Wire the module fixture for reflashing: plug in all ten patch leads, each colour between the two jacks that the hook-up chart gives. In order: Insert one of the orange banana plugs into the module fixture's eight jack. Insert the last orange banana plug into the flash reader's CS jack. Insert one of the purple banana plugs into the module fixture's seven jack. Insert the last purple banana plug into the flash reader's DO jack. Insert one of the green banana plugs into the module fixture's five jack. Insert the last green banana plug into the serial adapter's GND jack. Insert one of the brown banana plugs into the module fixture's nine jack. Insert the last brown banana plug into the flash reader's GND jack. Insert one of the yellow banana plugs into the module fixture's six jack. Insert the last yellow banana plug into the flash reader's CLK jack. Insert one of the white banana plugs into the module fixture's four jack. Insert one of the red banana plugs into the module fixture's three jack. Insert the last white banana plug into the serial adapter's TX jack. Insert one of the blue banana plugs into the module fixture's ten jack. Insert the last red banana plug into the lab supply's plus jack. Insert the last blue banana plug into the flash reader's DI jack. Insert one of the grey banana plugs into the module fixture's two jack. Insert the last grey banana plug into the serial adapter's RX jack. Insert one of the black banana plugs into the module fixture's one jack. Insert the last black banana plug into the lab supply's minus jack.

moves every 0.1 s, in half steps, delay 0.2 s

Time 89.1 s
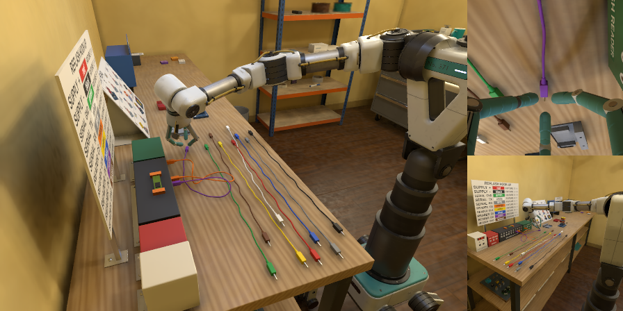C532 R451633487500586550413475542020t500483699i514508699m486508699e532565496

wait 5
R505496497
hold
hold
hold
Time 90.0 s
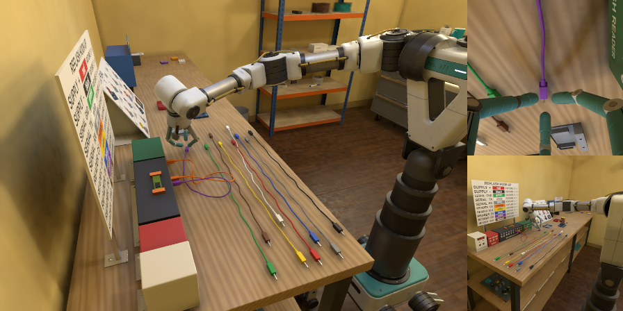C532 R451634487499586550413475542020t500483699i514508699m486508699e532566497

R505506502
R508516503498498501500
R508522503
R504524500
R504522498
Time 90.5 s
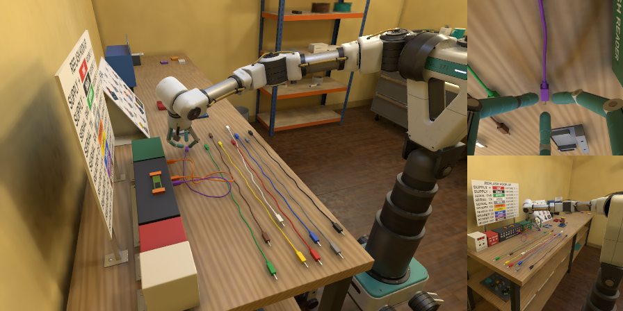C532 R451635488499587550413475542020t500483699i514508699m486508699e532566497

R504518498
R504512498
hold
hold
